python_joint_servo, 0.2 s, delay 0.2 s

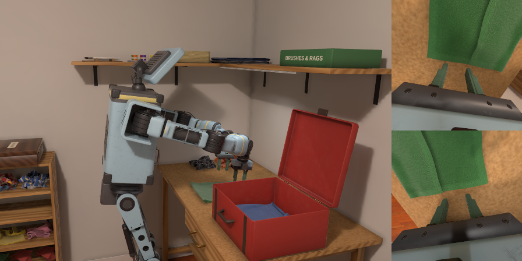R joints 81 14 -90 55 -96 83 -49, 538 -129 107, -12 0 -99, 99 -1 -12, 41. L joints 81 14 -91 55 84 -81 -48, 534 120 101, -12 0 -99, -99 0 12, 42. Torso joints 518. Base. Camera -195 -1768 767, 27 94 -21, 96 -28 2
right.servo_j([1.407, 0.249, -1.566, 0.954, -1.684, 1.445, -0.850])
right.gripper.move(0.041)
left.servo_j([1.406, 0.236, -1.591, 0.958, 1.467, -1.422, -0.838])
left.gripper.move(0.042)
torso.move(0.518)
base.move(0.000, 0.000, 0.000)

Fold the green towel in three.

right.servo_j([1.417, 0.249, -1.570, 0.954, -1.709, 1.417, -0.846])
left.servo_j([1.413, 0.239, -1.587, 0.960, 1.442, -1.395, -0.836])
